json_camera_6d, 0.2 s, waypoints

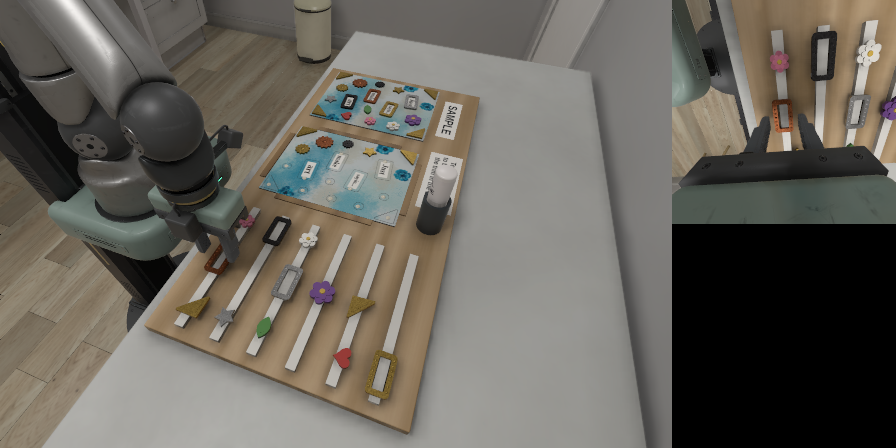R -178 36 543, -1 63 78, 94 27 -21, 39. Camera 503, 1 -63 -78
{"arm": {"position": [-0.178, 0.036, 0.543], "rotation": [0.342, -0.731, 0.590, 0.940, 0.272, -0.208], "gripper": 0.039}}

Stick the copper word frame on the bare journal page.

{"arm": {"position": [-0.178, 0.039, 0.546], "rotation": [0.343, -0.731, 0.590, 0.939, 0.272, -0.209], "gripper": 0.039}}
